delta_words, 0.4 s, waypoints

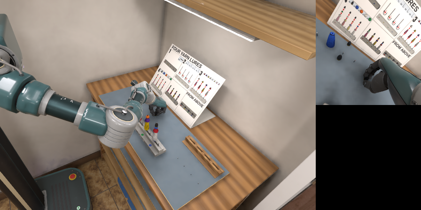R 57 722 758, 0 100 -1, 83 0 56, 7, tips 15 34 125, 24 56 125, 6 57 125, -10 40 66, -22 39 59. Camera 750, 6 66 75, 100 -10 0

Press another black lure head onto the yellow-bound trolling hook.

R up 29 near 1 close 7t501513496i499496497m499494497r500500495l502501495
